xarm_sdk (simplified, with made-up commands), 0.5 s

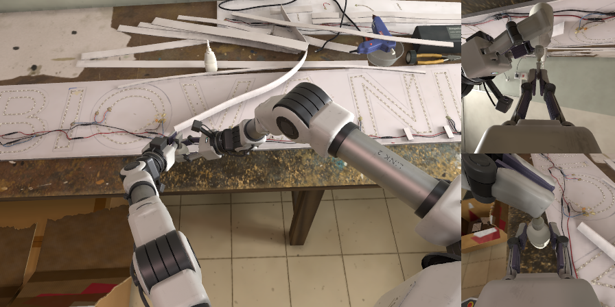R 771 -135 90, 71 54 -45, 61 -79 0, 40. L 771 -134 167, 39 -78 -49, 89 46 -2, 5. Camera 228 135 1067, 38 -32 -87, -72 -70 -5
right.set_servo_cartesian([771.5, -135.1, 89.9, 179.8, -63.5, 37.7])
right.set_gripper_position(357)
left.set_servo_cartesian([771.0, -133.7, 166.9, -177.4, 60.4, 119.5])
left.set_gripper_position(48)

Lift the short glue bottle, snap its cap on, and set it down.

right.set_servo_cartesian([771.8, -135.0, 91.6, 179.5, -63.7, 38.0])
right.set_gripper_position(274)
left.set_servo_cartesian([771.0, -132.9, 155.0, -177.4, 60.2, 119.5])
left.set_gripper_position(0)
